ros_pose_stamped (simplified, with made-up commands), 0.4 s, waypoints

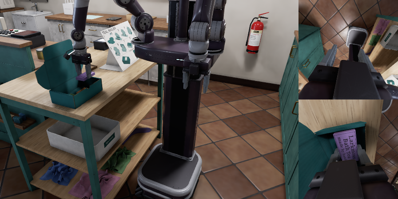R 298 -429 110, -1 1 -100, -4 100 1, 54. L 361 208 200, -11 0 -99, 0 -100 0, 70. Base. Camera 1185 407 602, -78 -39 -49, -44 90 0
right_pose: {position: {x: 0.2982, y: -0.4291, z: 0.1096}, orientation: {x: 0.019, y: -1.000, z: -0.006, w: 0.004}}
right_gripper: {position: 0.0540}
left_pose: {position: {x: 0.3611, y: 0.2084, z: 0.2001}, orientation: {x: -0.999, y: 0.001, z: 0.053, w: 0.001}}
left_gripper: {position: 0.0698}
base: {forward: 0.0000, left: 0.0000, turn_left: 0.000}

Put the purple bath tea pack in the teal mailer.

right_pose: {position: {x: 0.3509, y: -0.4342, z: 0.0612}, orientation: {x: 0.014, y: -1.000, z: 0.002, w: 0.000}}
right_gripper: {position: 0.0454}
left_pose: {position: {x: 0.3611, y: 0.2082, z: 0.2001}, orientation: {x: -0.999, y: 0.001, z: 0.054, w: 0.001}}
base: {forward: -0.0001, left: 0.0000, turn_left: 0.000}
